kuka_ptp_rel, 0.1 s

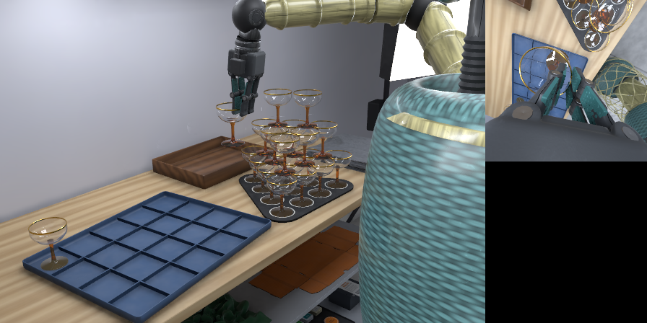R joints 128 43 72 112 -67 -85 -35, 661 -129 331, 12 2 -99, -98 -16 -12, 12. Torso joints 565. Camera -215 770 631, 66 -67 -34, -72 -69 -3

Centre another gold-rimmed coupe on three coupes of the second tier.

PTP_REL {A1 0.72, A2 2.24, A3 -0.12, A4 0.34, A5 0.02, A6 -1.20, A7 -1.59}
GRIP(0.0)
